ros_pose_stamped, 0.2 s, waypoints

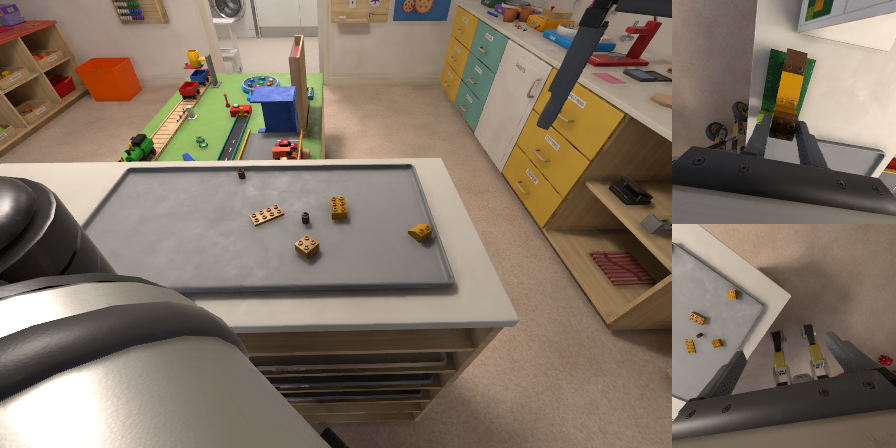R 403 8 317, 0 0 -100, 0 -100 0, 110. L -71 676 139, 0 1 -100, 77 64 0, 35. Base. Head 40 46. Camera 102 52 430, 53 45 -72, 64 -76 0
right_pose: {position: {x: 0.4035, y: 0.0081, z: 0.3172}, orientation: {x: -1.000, y: 0.000, z: 0.000, w: 0.000}}
right_gripper: {position: 0.1100}
left_pose: {position: {x: -0.0709, y: 0.6763, z: 0.1389}, orientation: {x: -0.426, y: -0.905, z: -0.003, w: 0.001}}
left_gripper: {position: 0.0349}
base: {forward: 0.0000, left: 0.0000, turn_left: 0.000}
head: {pan: 0.701, tilt: 0.800}

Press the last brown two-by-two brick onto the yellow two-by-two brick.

right_pose: {position: {x: 0.4035, y: 0.0082, z: 0.3169}, orientation: {x: -1.000, y: 0.000, z: 0.000, w: 0.000}}
left_pose: {position: {x: -0.0709, y: 0.6763, z: 0.1389}, orientation: {x: -0.426, y: -0.905, z: -0.002, w: 0.000}}
left_gripper: {position: 0.0494}
base: {forward: 0.0000, left: 0.0001, turn_left: 0.000}
head: {pan: 0.698, tilt: 0.800}
